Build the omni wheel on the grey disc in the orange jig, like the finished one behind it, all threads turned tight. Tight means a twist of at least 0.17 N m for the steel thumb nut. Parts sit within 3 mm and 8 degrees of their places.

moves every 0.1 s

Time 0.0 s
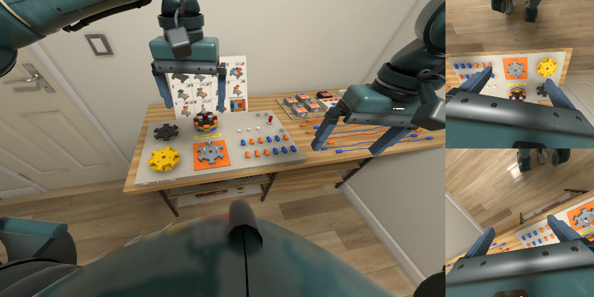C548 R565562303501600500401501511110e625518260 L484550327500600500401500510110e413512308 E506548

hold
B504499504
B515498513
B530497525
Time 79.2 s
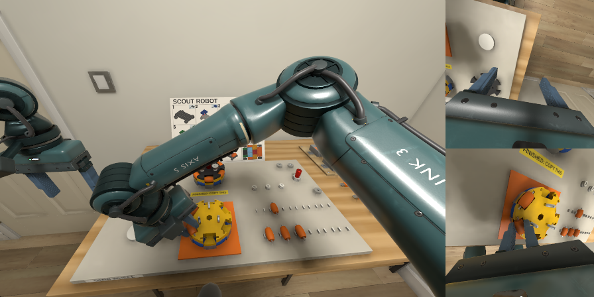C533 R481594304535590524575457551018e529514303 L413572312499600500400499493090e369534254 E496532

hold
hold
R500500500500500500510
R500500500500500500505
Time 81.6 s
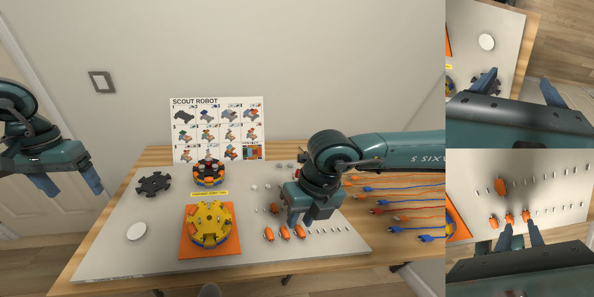C533 R549592304502600500600498509031e616523281 L413572312499600500400499493090e368534254 E496532

R516507501499503502500
R506506501
R501504501
R500502501
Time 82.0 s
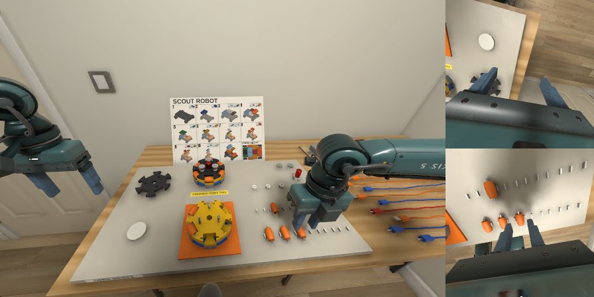C533 R552594304501600500600499507031e620526277 L413572312499600500400499493090e369534254 E496532

hold
hold
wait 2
R500505500
R500510500
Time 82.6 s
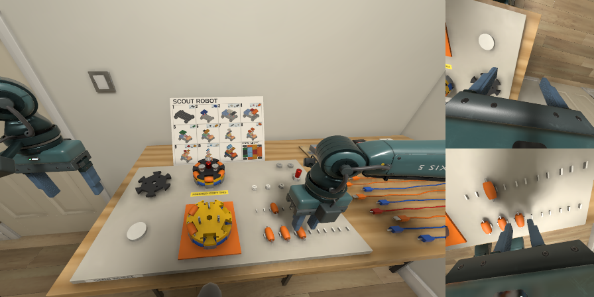C533 R552596304501600500600499507031e620527277 L413572312499600500400499493090e369534254 E496532

R500514500
R501515501
R501512501
R500507500
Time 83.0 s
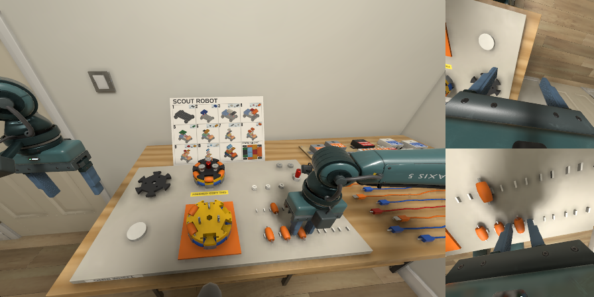C533 R552601304501600499600499507031e620529278 L413572312499600500400499493090e369534254 E496532

R500503500
R500501500500499500478
hold
hold
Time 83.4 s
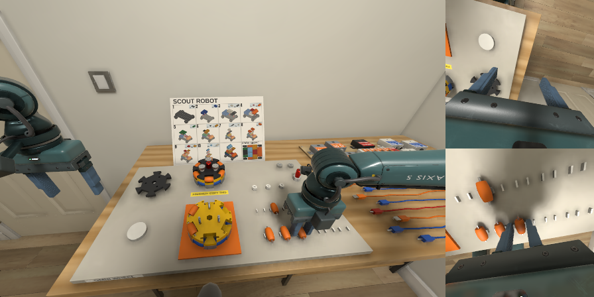C533 R552602304501600499600499508027e620529279 L413572312499600500400499493090e369534254 E496532

hold
R501499500
R501494500
R500488500500501499500
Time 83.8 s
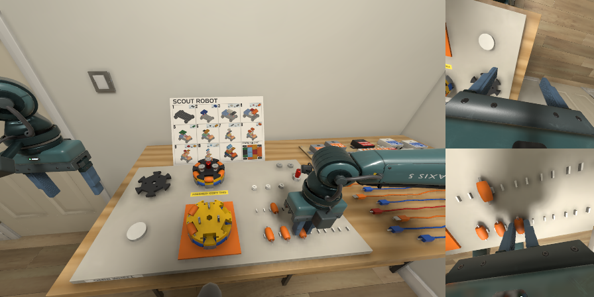C533 R552601304501600499600499508018e620529278 L413572312499600500400499493090e369534254 E496532

R495477502500504499500
R488470504498509498500
R472474510496520495500e467472530
R457484515494531493500e447469544
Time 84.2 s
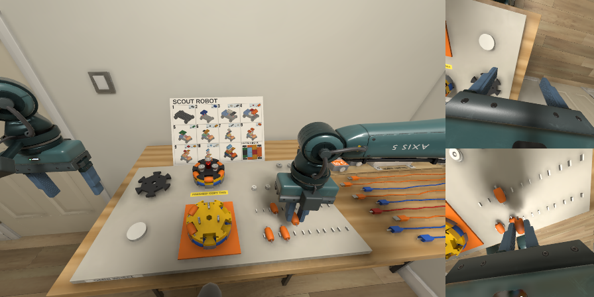C533 R543589307506600495599493485018e612522284 L413572312499600500400499493090e368534254 E496532

R449493518493537492500e438476545
R447498518492539492500e436486539
R446499518493539492500
R445499518493539492500
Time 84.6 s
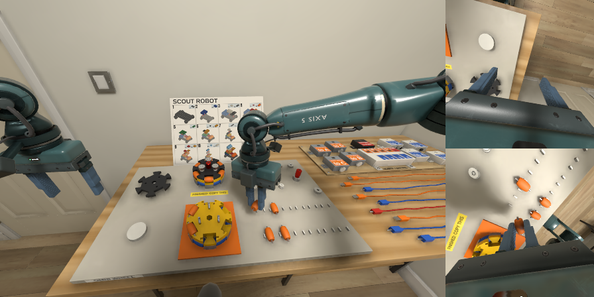C533 R523588315512597481578479441018e585514302 L413572312499600500400499493090e369534254 E496532

R445499518493539491500
R447499518493538491500
R451499517494535493500
R458499514495531494500
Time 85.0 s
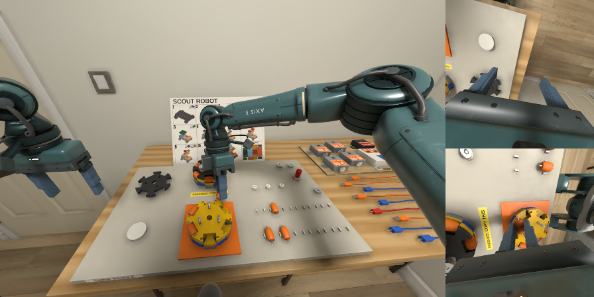C533 R498587323508593464525463411018e560517309 L413572312499600500400499493090e369534254 E496532

R469502510496523495500
R480504506497515497500
R491505502
R498505499500502500500
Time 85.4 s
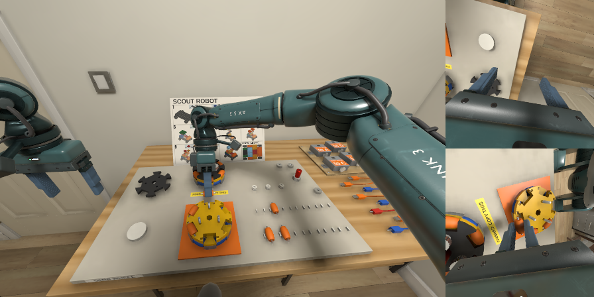C533 R491588326504591459507459409018e550520310 L413572312499600500400499493090e369534254 E496532

hold
hold
R500500500
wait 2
R500504497
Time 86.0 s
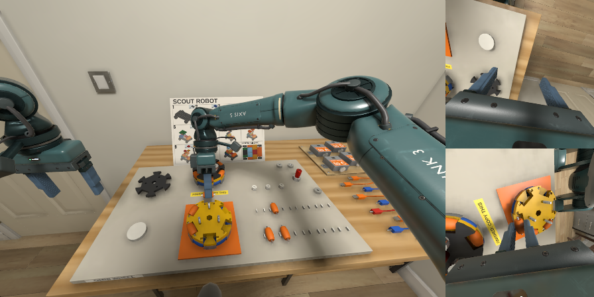C533 R491589325504591460506459409018e551521310 L413572312499600500400499493090e369534254 E496532

R501507495
R501509495
R501509496
R500508498
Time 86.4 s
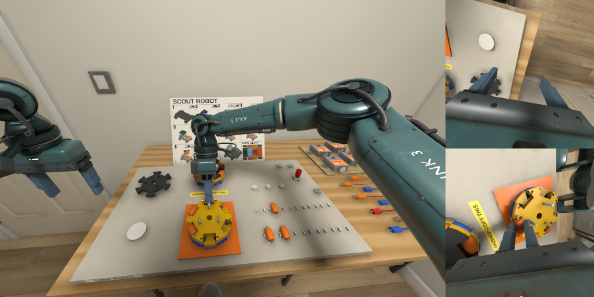C533 R491592323504591460506459409018e551521311 L413572312499600500400499493090e369534254 E496532

R500506500
R500503500
hold
hold
R500500500500500499510
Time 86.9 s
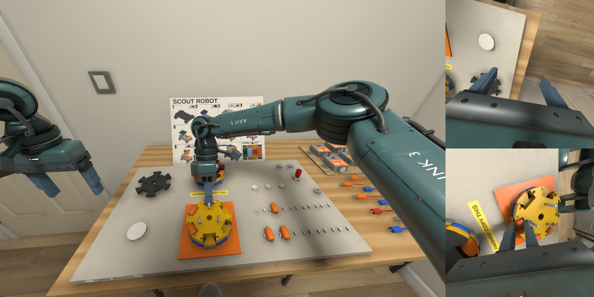C533 R491594323504591460506459409018e551522311 L413572312499600500400499493090e369534254 E496532

R500500500500500499505
R500500500500500500500
hold
R500497501
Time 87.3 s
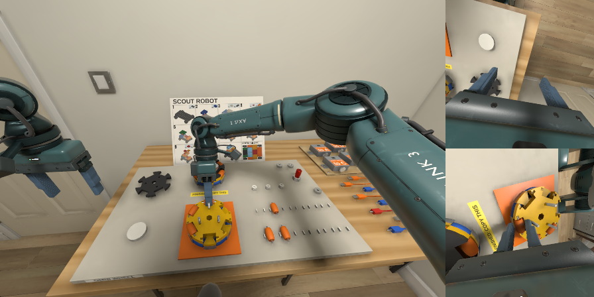C533 R491594323505591460506459409023e551522311 L413572312499600500400499493090e369534254 E496532

R500492503
R501484507500499500509
R504477511501496501500
R516481509503485504500
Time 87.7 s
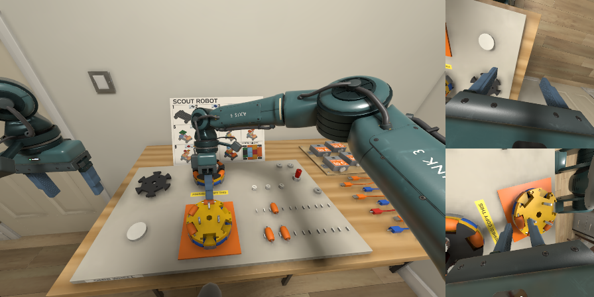C533 R491589325505591460508459409032e551520310 L413572312499600500400499493090e369534254 E496532

R535495502506470507500
R548506497508459509500
R551510496508456510500
R551510496508455510500
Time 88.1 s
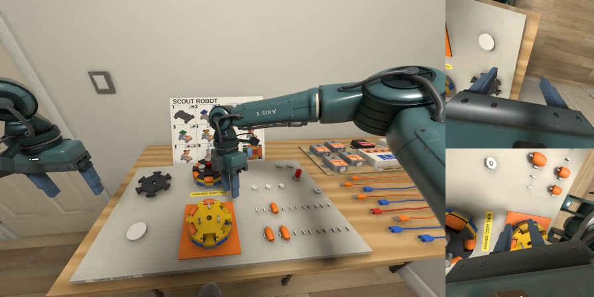C533 R510588325511596474560473425032e569517308 L413572312499600500400499493090e369534254 E496532

R550510496508455510500
R548509496508457510500e556503480
R546508496508459509500
R539507497507464507500
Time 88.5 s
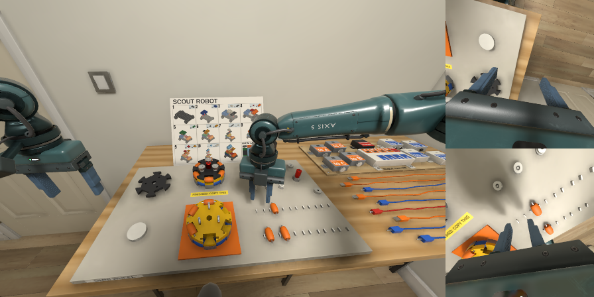C533 R531593323507600493597492476032e594519299 L413572312500600500400499493090e369534254 E496532

R528506498505473505500
R518504498503483504500
R511502498501490502500
R506501499500495501500
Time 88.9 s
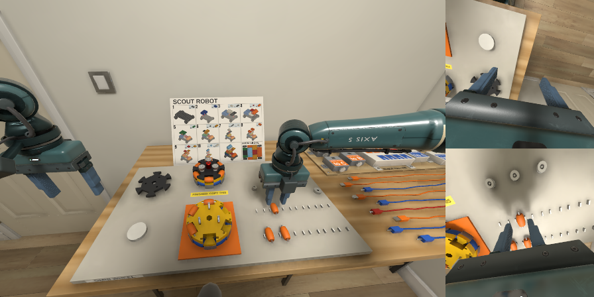C533 R540594322501600500600499506032e606523292 L413572312499600500400499493090e369534254 E496532

R502500500500498500500
hold
hold
hold
hold
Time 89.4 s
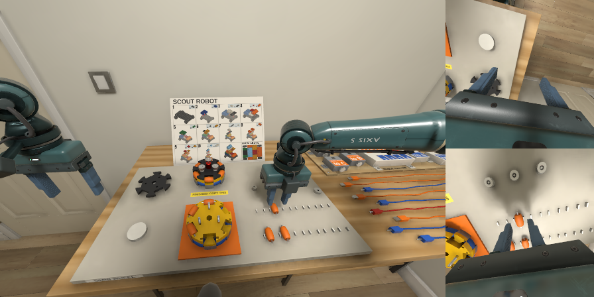C533 R541594322501600500600499507032e606523292 L413572312499600500400499493090e369534254 E496532

R499505500
R499510500
R499514500
R499515499
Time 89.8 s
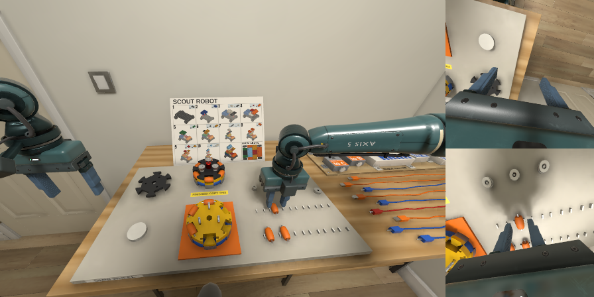C533 R540598322501600500600499507032e606525293 L413572312499600500400499493090e369534254 E496532

R500512499500501500500
R500507500
hold
R500501500500500500478
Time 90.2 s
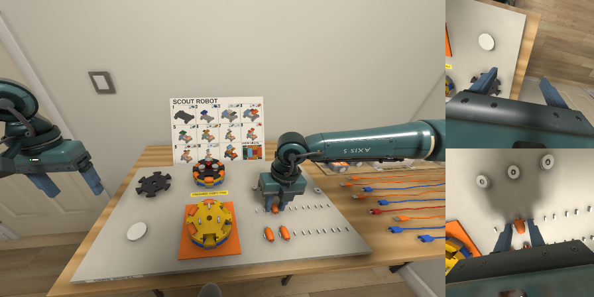C533 R540602322501600500600499507032e605526294 L413572312499600500400499493090e369534254 E496532

hold
hold
hold
R500499500
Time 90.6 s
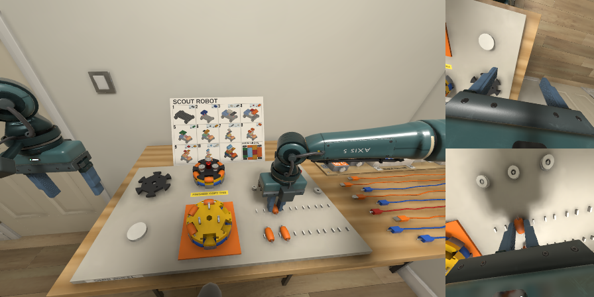C533 R540602322501600500600499507019e605526294 L413572312499600500400499493090e369534254 E496532

R500494500
R499486500500499500500
R493474496501493499500e496485498
R485467491503485497500e491479500
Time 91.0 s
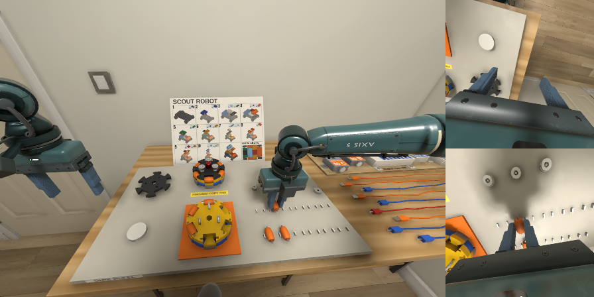C533 R539595321502600500599498511018e605523293 L413572312499600500400499493090e368534254 E496532

R472475482506473495500e478479508
R461488475507462493500e466482517
R456495473508458493500e458482519
R455498473508457493500
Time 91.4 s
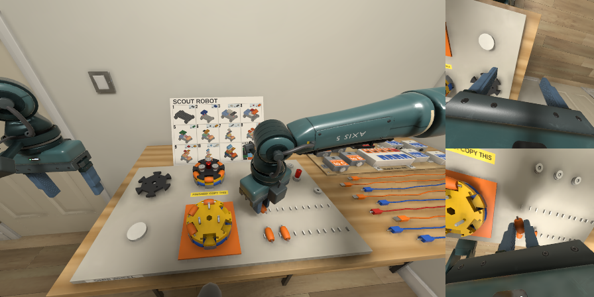C533 R524588312508599513581486557018e591514299 L413572312499600500400499493090e369534254 E496532

R454498473508456493500
R454498473508457493500
R455498473508459494500
R458499475507461494500
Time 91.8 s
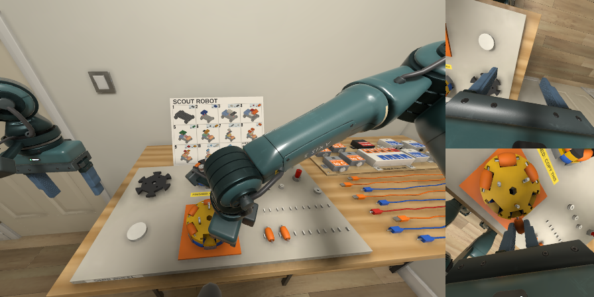C533 R504587301505595530528470591018e568509305 L413572312499600500400499493090e369534254 E496532

R467501481505469495500e462493500
R477503488504479497500
R488504495502489499500
R496505500
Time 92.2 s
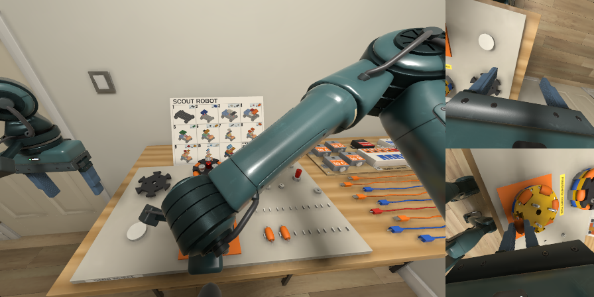C533 R493588295499593537493463593018e555507305 L413572312499600500400499493090e369534254 E496532

hold
hold
hold
hold
hold
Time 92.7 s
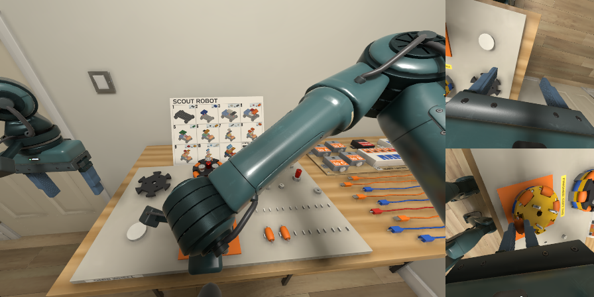C533 R493589296499593537493463593018e555508305 L413572312499600500400499493090e369534254 E496532

R500504503
R499508505
R499510505
R500509504
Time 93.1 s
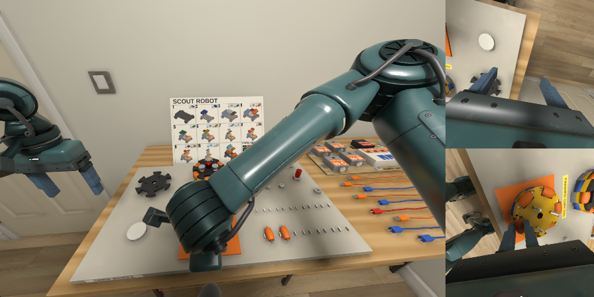C533 R493592297499593536493464593018e555510306 L413572312499600500400499493090e369534254 E496532

R500507503
R500506501
hold
hold
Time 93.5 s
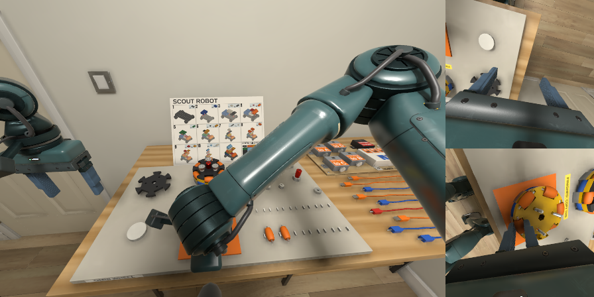C533 R493594298499593537493463593018e554511307 L413572312499600500400499493090e369534254 E496532

hold
R500500500500499500510
R500500500500500500505
R500500500500500500500
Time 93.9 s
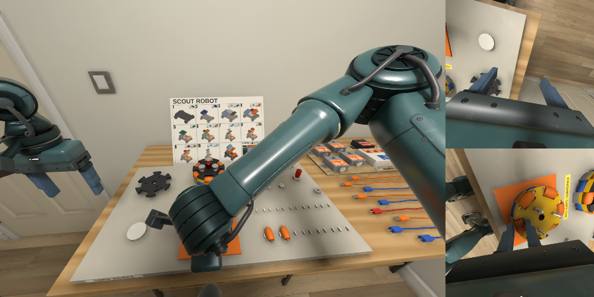C533 R493594298499593537493463593023e554511307 L413572312499600500400499493090e369534254 E496532

hold
R500497499
R500492497
R502484494500502500508
